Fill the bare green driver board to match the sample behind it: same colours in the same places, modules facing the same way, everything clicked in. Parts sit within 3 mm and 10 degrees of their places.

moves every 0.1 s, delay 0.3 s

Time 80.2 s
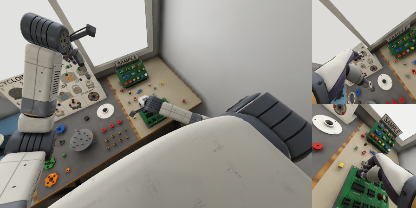C558 R482659339499600501452499588000t515542624i524550625m506549624r490540563l479539556e573624293 L422587350500600500553500415096t515512623i521394624m504394625r487393622l472396602e409589270

Ri498494497r500500497l500501498
Rt501512496i498495498l500501498
R501510498
R501505498r500501499l500501498
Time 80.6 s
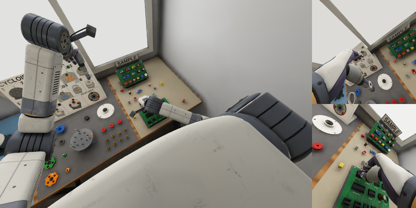C558 R482660340499600501452498588000t515542624i524549625m506549623r490541560l479540554e573624293 L422587350500600500553500415096t515512623i521394624m504394625r487393622l472396602e408590270

R501499498499500499500
R501494498t501511496r499501499
R500490499t501509497i499495498m499496499r499501499
R500488500i499496498l501499501
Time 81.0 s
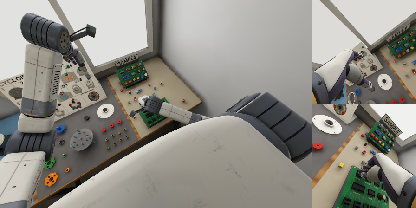C558 R482659339499600501452499588000t515543624i524550626m506549624r490541558l478541552e573624293 L422587350500600500553500415096t515512623i521394624m504394625r487393622l472396602e409589270

R500486504t501508497r500501500
R501486511500498500500m500497498r500500501
R501489526500495500500t500502499i499501500m500502499r500500502l500500501
R502496538500492500500t500491500i501510501m501511500r500497504l500499503
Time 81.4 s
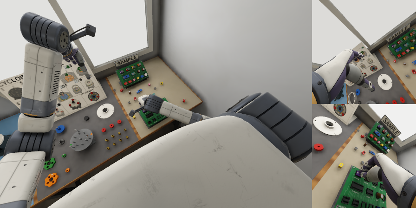C558 R482656338500600500452500588000t515543624i524550625m506550625r490542557l478542551e573624293 L422586350500600500553500415096t515512623i521394624m504394625r487393622l472396602e409589270

R503507543500491500500t500484500i501517501m500516500r500500505l501498507
R503515539500492500500t500484501i501513500m500514501r500499504l501498506
R502517526500495500500i499508499l500499504
R501513513500497500500t500496500r500500502l500500502
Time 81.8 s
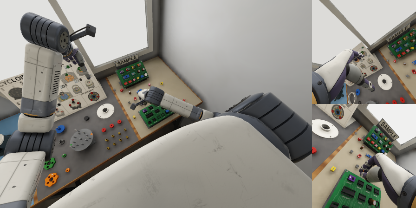C558 R483652347500600500447500585000t515542624i524553626m506553625r490541559l478541553e573621300 L422587350500600500553500415096t515512623i521394624m504394625r487393622l472396602e409589269

R500508503r500500502
Rr500500502
hold
Rr500500501
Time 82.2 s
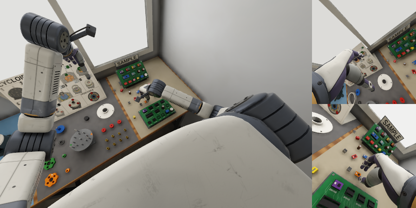C558 R483658358500600500440500580025t515527625i524567625m506567625r490541563l479539559e574618305 L422587350500600500553500415096t515512623i521394624m504394625r487393622l472396602e409589269

hold
R500505500500501500500
R500513499500502500500
R500519499500502500500
R500518500
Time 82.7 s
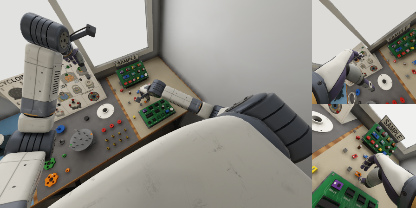C558 R483659358500600500440500580026t515526624i524567625m506567625r490541566l479539560e574618305 L422587350500600500553500415096t515512623i521394624m504394625r487393622l472396602e409589269

R500512500
R500506500
R500503500
hold
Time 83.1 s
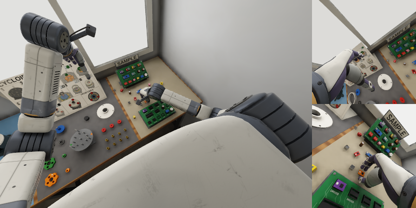C558 R483665358500600500441500581026t515526624i524567625m506567625r490541566l479539560e573620303 L422587350500600500553500415096t515512623i521394624m504394625r487393622l472396602e409589269

hold
Rt500505500i500496500m500495500
hold
Ri500496500m500494500
Rt500504500i500496500m500495500
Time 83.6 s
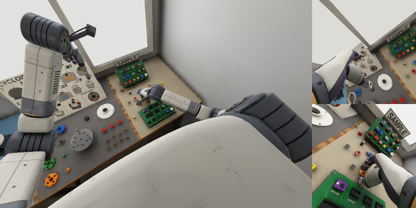C558 R483666358500600500441500581026t515526624i524567625m506567625r490541566l479539560e573620302 L422587350500600500553500415096t515512623i521394624m504394625r487393622l472396602e409589269

Rt500504500i500496500m500494500
Rt500499500i500495500m500499499
Rt500503499i500499500m500498499
Rt500508498i500499499m500497498r500500498l500500498
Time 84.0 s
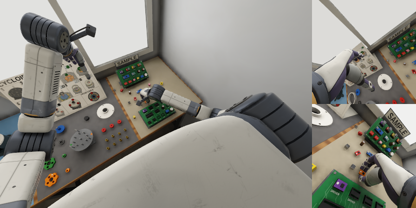C558 R483666358500600500441500581016t515531624i524563625m506561626r490541566l479539560e573620302 L422587350500600500553500415096t515512623i521394624m504394625r487393622l472396602e409589269

R500499500t501510498r500500497
R500492500i499497499m500496499l501500497
R501483500t500507498m500495498r500500497e504496506
R503473500500501501500i499496499r500500497l501501497e507493509
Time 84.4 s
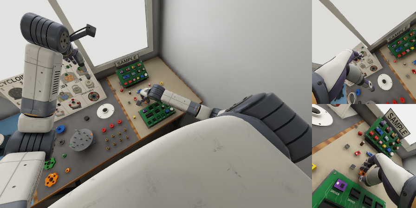C558 R483666358500600500441500581014t515531624i524561626m506560626r490541565l479539559e573620302 L422587350500600500553500415096t515512623i521394624m504394625r487393622l472396602e409589269

R509467500500501500500e510492509
R520469499500501500500r500500497l500500498e520489504
R533477498500502500500r500501498l500500498
R545491497500503500500
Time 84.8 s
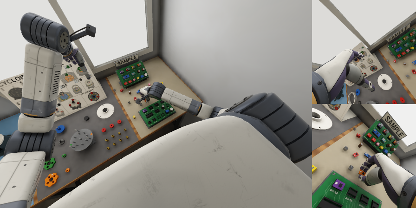C558 R484660358500600500442500581013t516532624i523561625m507560626r490540561l479539556e574619304 L422587350500600500553500415096t515512623i521394624m504394625r487393622l472396602e409589269

R550502496499503500500
R547513497499503500500r500501499l500501499
R537518498
R522519499500502499500
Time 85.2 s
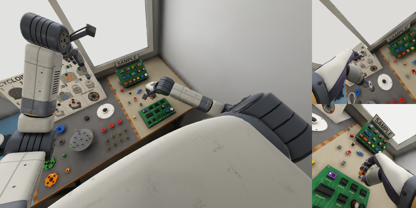C558 R496651357500600501444499583013t516532624i523561625m507559625r490541559l479540553e585613304 L422587350500600500553500415096t515512623i521394624m504394625r487393622l472396602e409589269

R510515499
R503509500
hold
hold
